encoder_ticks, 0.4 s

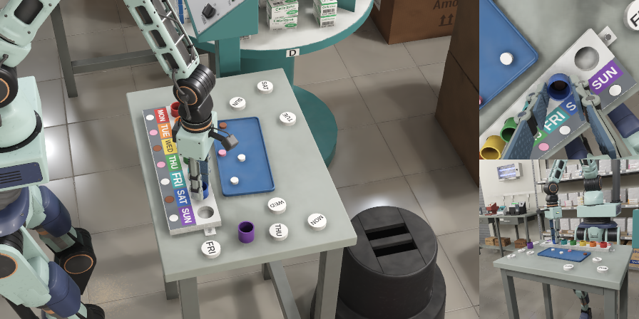R joints -1 35 -20 122 24 27 -8, 414 -118 48, -1 -1 -100, -50 -87 1, 34. Torso joints 422. Camera 226 -1313 1329, 16 69 -71, 97 -24 -1
2041,2443,1820,3437,2319,2359,1962,34,422

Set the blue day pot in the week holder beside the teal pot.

2043,2444,1820,3436,2319,2359,1960,49,422
